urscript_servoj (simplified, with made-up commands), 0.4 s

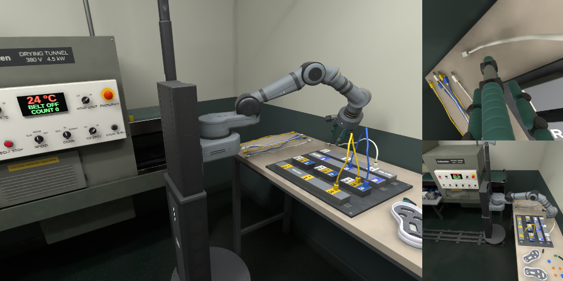R joints 11 17 56 70 26 67 -78, 728 -113 951, 35 47 -81, 18 -88 -44, 51. Torso joints 792. Base. Camera -355 -874 1385, 39 86 -34, 90 -43 -5
servoj([0.1919, 0.3048, 0.9861, 1.2170, 0.4451, 1.1690, -1.3641])
rq_move(153)
set_torso([0.792])
set_base([0.000, 0.000, 0.0000])

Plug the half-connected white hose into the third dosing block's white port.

servoj([0.1949, 0.2829, 1.1862, 1.0859, 0.7049, 1.2450, -1.2910])
rq_move(101)
set_base([0.000, 0.000, -0.0002])
